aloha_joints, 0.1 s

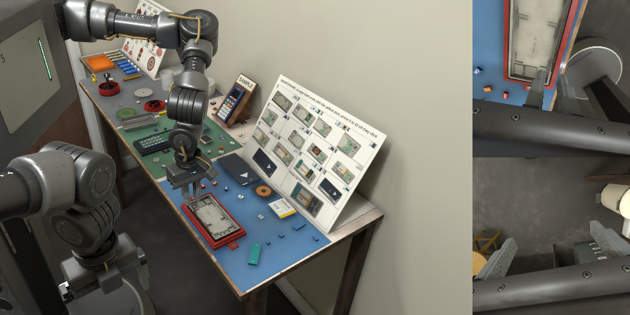R joints 109 50 -122 130 -69 -1 -147, 400 -330 178, 0 0 -100, 73 68 0, 110. L joints 86 7 -112 100 -69 -7 -48, 451 63 68, 0 0 -100, -76 -64 0, 19. Torso joints 794. Base. Camera 666 -714 797, -10 80 -60, 99 12 0
[1.504, 0.129, -1.947, 1.742, -1.201, -0.131, -0.839, 0.17, 1.906, 0.878, -2.132, 2.276, -1.205, -0.025, -2.564, 1.00, 0.794, 0.000, 0.000, 0.000]

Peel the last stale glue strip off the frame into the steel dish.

[1.481, 0.118, -1.958, 1.705, -1.186, -0.141, -0.865, 0.13, 1.906, 0.878, -2.132, 2.275, -1.205, -0.024, -2.565, 1.00, 0.794, 0.000, 0.000, 0.000]
